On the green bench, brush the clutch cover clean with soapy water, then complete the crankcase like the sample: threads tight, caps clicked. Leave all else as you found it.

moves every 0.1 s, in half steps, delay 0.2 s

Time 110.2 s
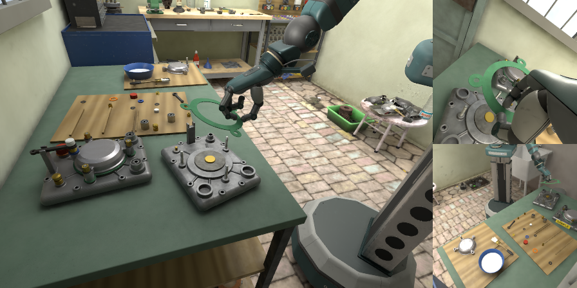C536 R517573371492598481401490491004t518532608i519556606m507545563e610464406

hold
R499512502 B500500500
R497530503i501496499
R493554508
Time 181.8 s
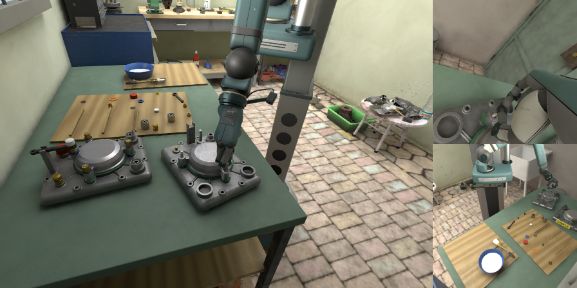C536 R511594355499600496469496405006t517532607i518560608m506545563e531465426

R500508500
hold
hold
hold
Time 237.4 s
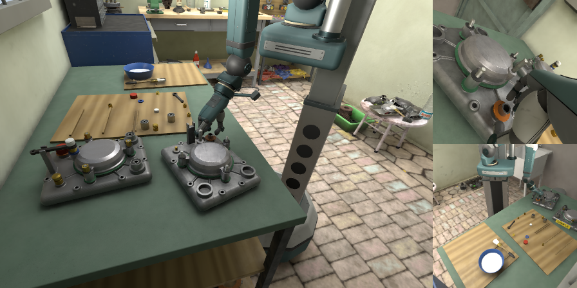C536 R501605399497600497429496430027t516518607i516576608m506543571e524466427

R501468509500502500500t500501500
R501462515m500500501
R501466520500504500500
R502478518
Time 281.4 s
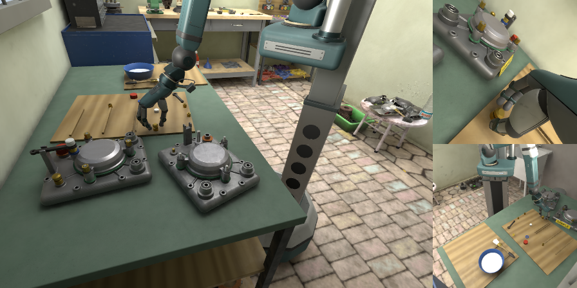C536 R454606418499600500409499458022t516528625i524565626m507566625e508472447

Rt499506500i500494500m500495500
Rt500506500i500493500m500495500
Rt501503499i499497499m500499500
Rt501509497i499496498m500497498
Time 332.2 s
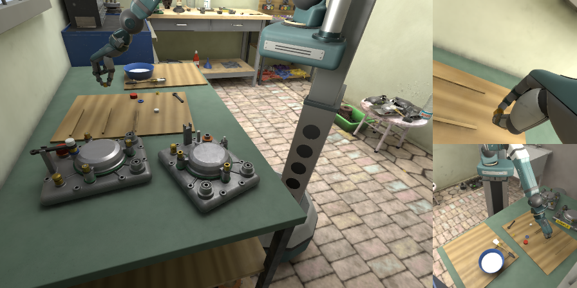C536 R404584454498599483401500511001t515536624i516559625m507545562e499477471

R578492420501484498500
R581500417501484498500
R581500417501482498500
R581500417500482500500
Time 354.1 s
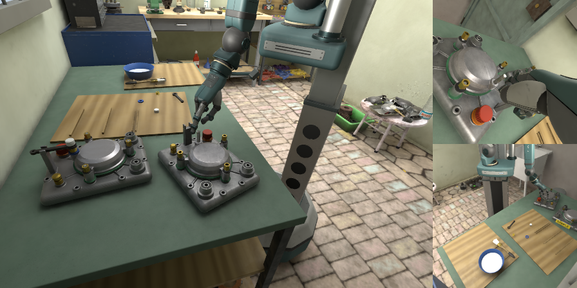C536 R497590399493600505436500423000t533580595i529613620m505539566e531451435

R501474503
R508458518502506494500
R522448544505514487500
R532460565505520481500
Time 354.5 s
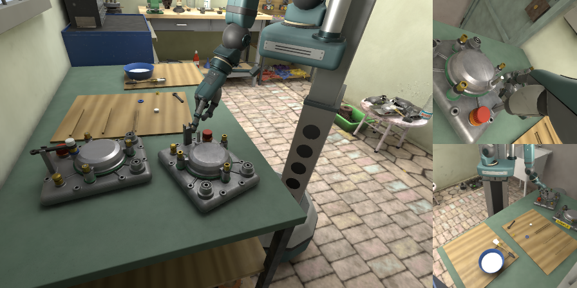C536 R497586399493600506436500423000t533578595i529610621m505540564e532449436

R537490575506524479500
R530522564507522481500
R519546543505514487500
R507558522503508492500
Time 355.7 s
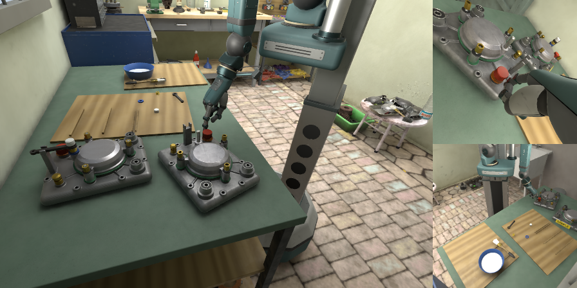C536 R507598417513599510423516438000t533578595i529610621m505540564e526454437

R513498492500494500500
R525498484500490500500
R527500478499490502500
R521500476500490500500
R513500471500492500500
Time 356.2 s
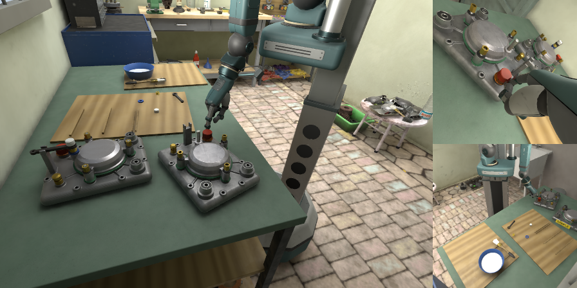C536 R509598415512599511425516435000t533578595i526609622m505540564e528454436

R501500467500494500500i503503498
R490500469500496500500i503504498
R480500472
R471500481500502500500i501510497
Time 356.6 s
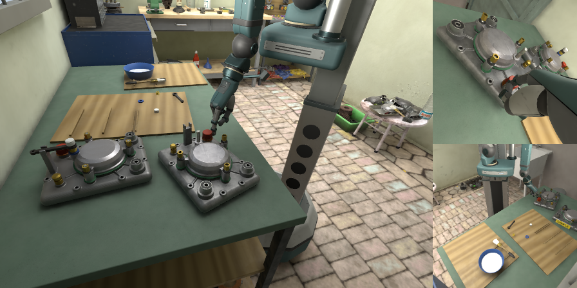C536 R512598411511599511429516432000t533578595i528602624m505540564e530454433

R466500494500506500500i500511496
R469500508500508500500i500509497
R475500521498510499500i498506498
R487498529500510500500i497503499
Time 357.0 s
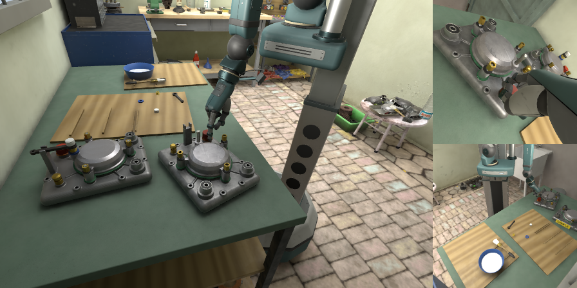C536 R508598406511599512429516431000t533578595i533610621m505540564e530455433

R499498532i496501500
R511500529500504500500i495499500
R519500524i497497501
R526500516500498500500i498495503
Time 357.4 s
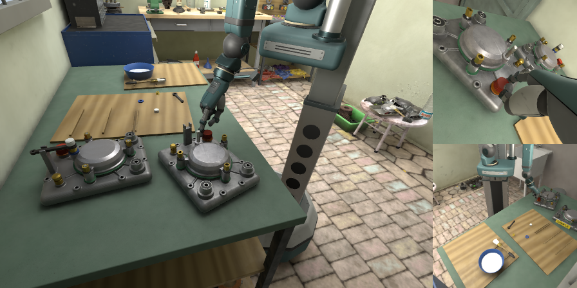C536 R505598411512599511425516435000t533578595i531619617m505540564e527454436

R530500506500494500500i500493504
R528500493500492500500i502492504
R524500481500490500500i504491504
R517502470500490500500i508492504
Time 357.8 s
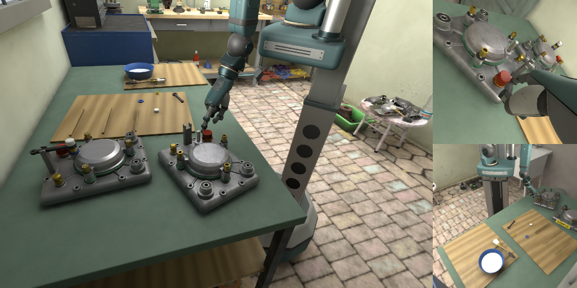C536 R508598415512599510425516436000t533578595i523619618m505540564e528454436

R511504464502490501500i511492503
R498504459i511498501
R485500465
R475500476500500500500i505507498
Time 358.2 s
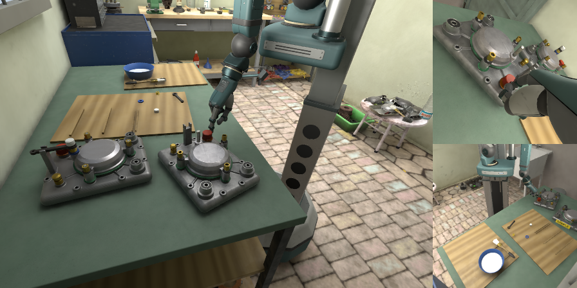C536 R511598412511599510428515433000t533578595i524601625m505540564e529454434

R468500488500504500500i503511496
R467500503500506500500i503513496
R470498517500508500500i499510497
R483498530500510500500i496506498
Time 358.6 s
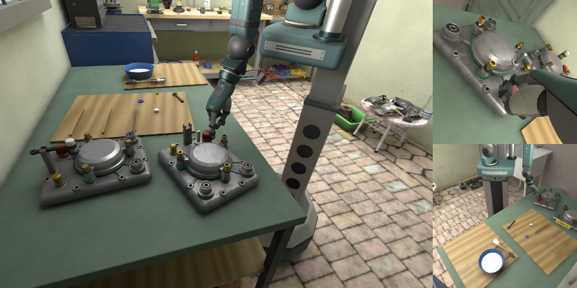C536 R508598407511599511429516431000t533578595i536599624m505540564e529455433

R495498537500510500500i494502500
R509500541500508500500i493499501
R515500541500506500500i495498501
R513500528i494497502
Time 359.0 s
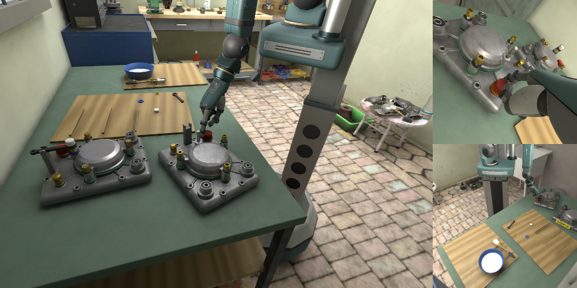C536 R504598411512599510425516435000t533578595i536618617m505540564e527454436

Ri495496502
Ri497493503
R499500502i501493503
R502500501i502496502
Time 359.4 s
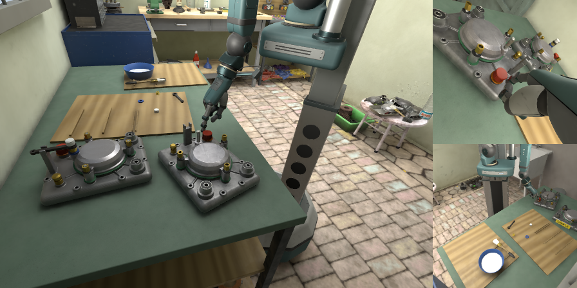C536 R507598416512599510424515437000t533578595i528616619m505540564e526454437

R513500492500496500500
R524500485500492500500
R526500480500490500500
R523500478500492500500
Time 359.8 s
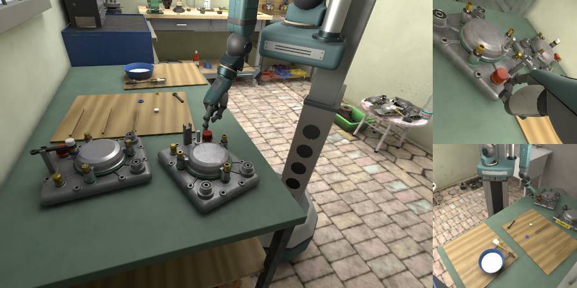C536 R507598416512599510424516436000t533578595i529610621m505540564e527454437

R513500471500492500500
R501500467500492500500i504504498
R491500467i503505498
R480500472i503510496
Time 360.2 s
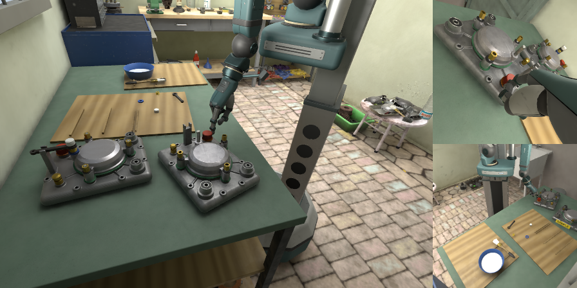C536 R512598412511599511428516432000t533578595i527604623m505540564e529454434

R471500481500502500500i501511496
R466500494500506500500i500509497
R469498508500508500500i499507497
R478498520500510500500i498504499
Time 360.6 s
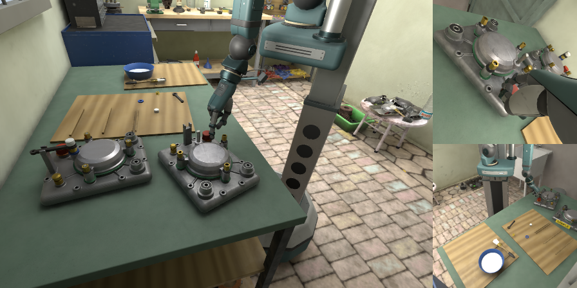C536 R509598407511599512430516431000t533578595i533607622m505540564e530454433

R489500526500508500500i497503499
R497500531500506500500i496499501
R511500529500504500500i496497502
R518500526i497495503
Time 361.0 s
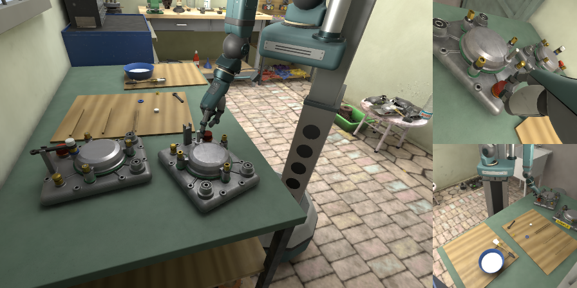C536 R505598409512599511426516435000t533578595i532617618m505540564e528454435

R526500516500498500500i499492503
R530500505500494500500i501492503
R528500493500492500500i501492503
R524500481500490500500
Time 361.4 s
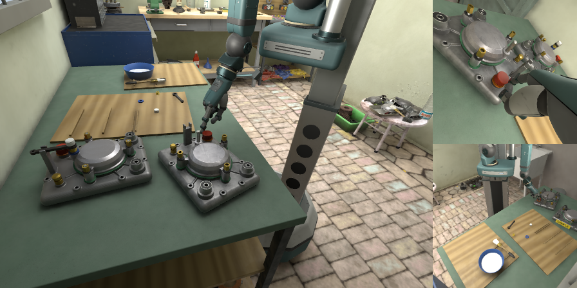C536 R507598414512599510425516436000t533578595i525617619m505540564e527454436

R517502470500490500500i506496502
R507504462501490498500i507500500
R495504456503492499500i506502500
R483500452500494500500i506506498
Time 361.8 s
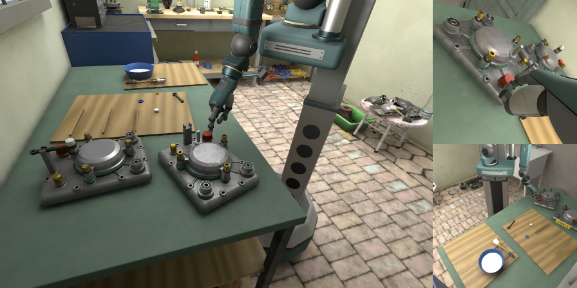C536 R511597413511599510427515433000t533578595i523604623m505540564e529454434

R470500466500498500500i505510497
R460500486500504500500i503509496
R462498510500510500500i499504498
R469498527500512500500i497502500
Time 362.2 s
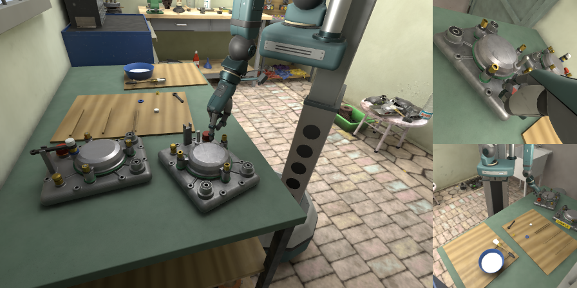C536 R508598405511599511430516430000t533578595i531606623m505540564e530455432

R484500539500510500500
R499500544500508500500
R517500542500506500500
R528500535
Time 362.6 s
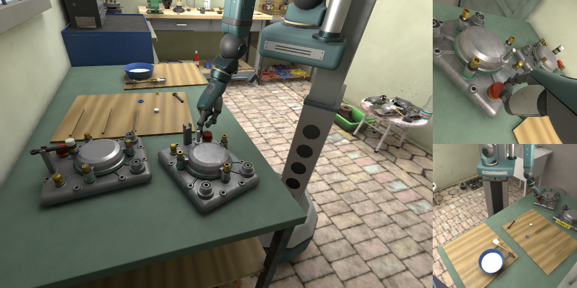C536 R502598409512599510425516435000t533578595i529611621m505540564e527455435

R522500521
hold
hold
hold
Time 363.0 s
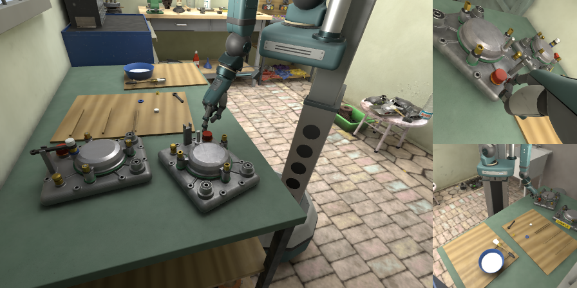C536 R506598416512599510424516438000t533578595i529610622m505540564e526454437

R513500494500496500500
R526500486500492500500
R528500480500490500500
R523500478500490500500i503501499
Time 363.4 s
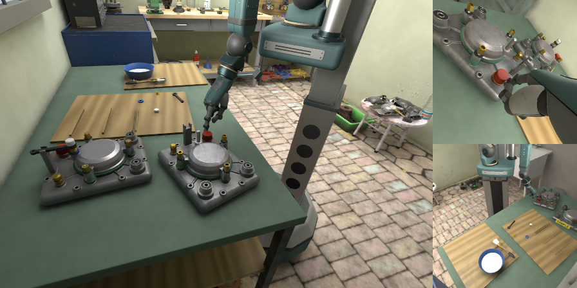C536 R508598415512599510425516436000t533578595i528610622m505540564e527454437

R513500471500490500500i503501499
R502500465500492500500i504502499
R491500459500494500500i503505498
R484500456i504509497
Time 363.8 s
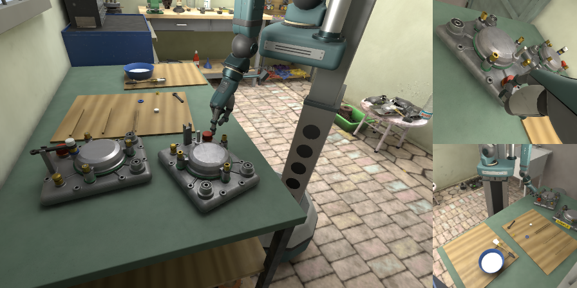C536 R512598412511599511429516432000t533578595i527603624m505540564e529454434

R469500468i502511496
R461500490500506500500i500506498
R462498512500510500500i498501500
R469498527500512500500i498498501
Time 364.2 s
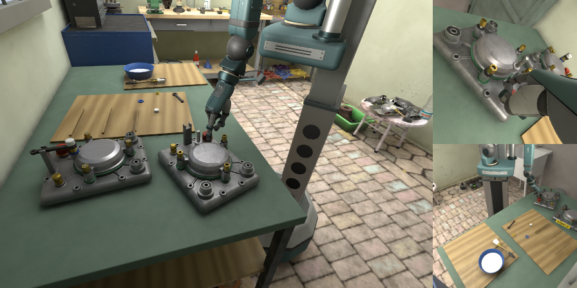C536 R507598405511599512430516430000t533578595i531611621m505540564e530455432

R485500537499510502500
R499500544499510502500
R518500545
R528500535
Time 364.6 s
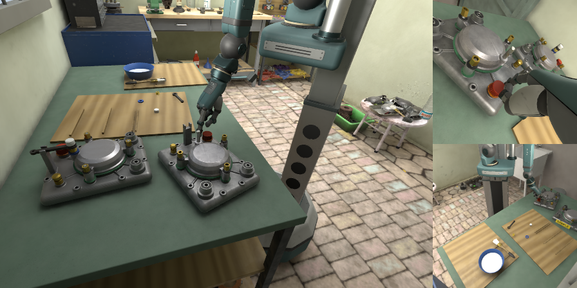C536 R502598410512599510425516436000t533578595i529610621m505540564e527455435

R520500520
hold
R501500503
hold
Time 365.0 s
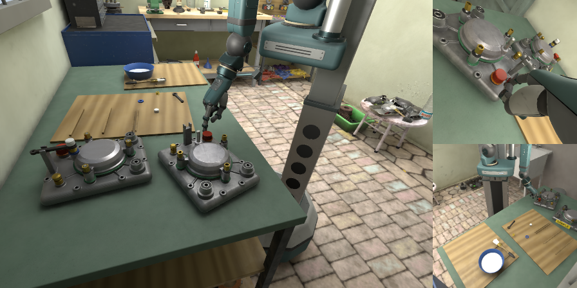C536 R507598416512599510424515437000t533578595i529610621m505540564e526454437

R500496500
R500484500
R500464500
R500434500
R506414496500498500500
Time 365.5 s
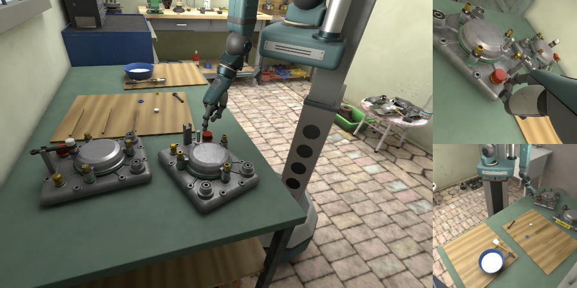C536 R506597416512599510424516437000t533578595i529610621m505540564e527453438

R525420473500490500500
R543446452501482498500
R548488443501478498500
R542526449500480500500
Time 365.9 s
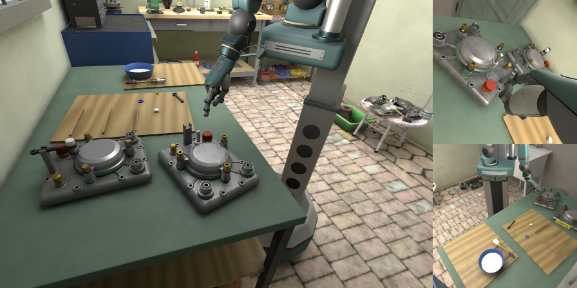C536 R508582414511599510425515435000t533578595i529610621m505540564e538440445

R529550468500488500500
R514554484
R506548494
R503538499
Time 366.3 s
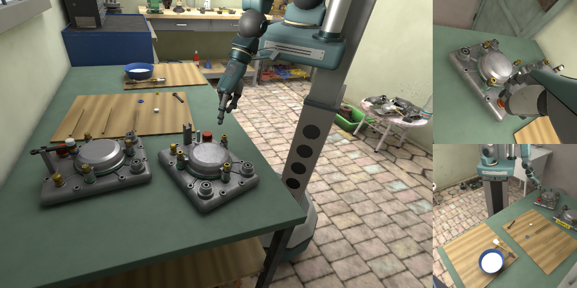C536 R516584405510599512435516426000t533578595i529610621m505540564e541442438

R502522501
R502508501
hold
hold
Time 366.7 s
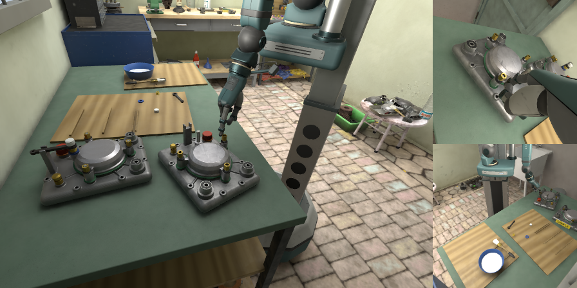C536 R517592404511599512435516426000t533578595i529610621m505540564e537449433

R510500495500496500500
R520500492500494500500
R523500489500492500500
R519500488500494500500
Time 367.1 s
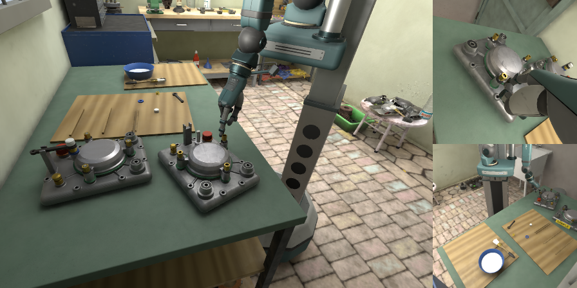C536 R517593404510599512435516425000t533578595i529610621m505540564e537449432

R512500483500494500500
R503500480500496500500i501502499
R495500479
R488498481i501504498
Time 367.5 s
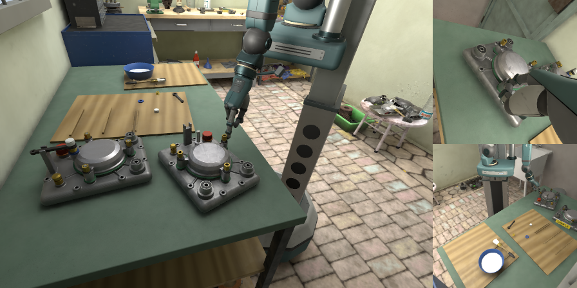C536 R521593402510599512439516422000t533578595i528608622m505540564e539449430

R484498486i501505498
R479500493500504500500i499505498
R480500503500506500500i498504499
R483500513500506500500i498501500
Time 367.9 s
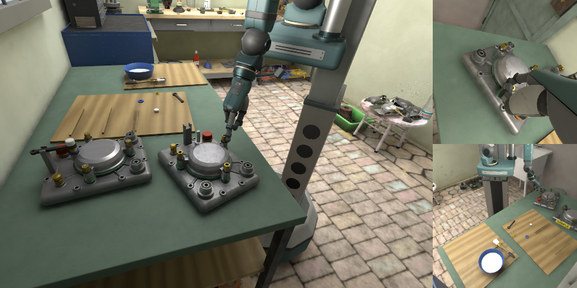C536 R520593398510599513440516422000t533578595i531609621m505540564e539450430

R489498517499506502500
R496500522i499497501
R505500521500502500500
R512500519i500496502
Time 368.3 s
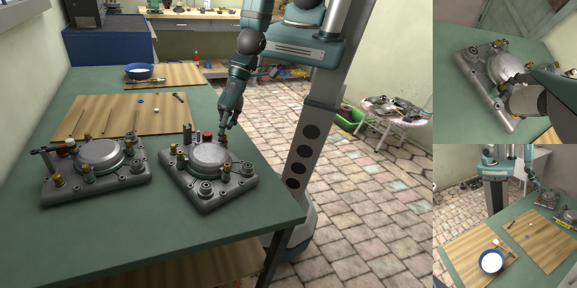C536 R516593399510599512437516424000t533578595i529613620m505540564e538450431

R517500512i501496502
R521500507500496500500
R518500496500494500500
R519500490500494500500i503499500
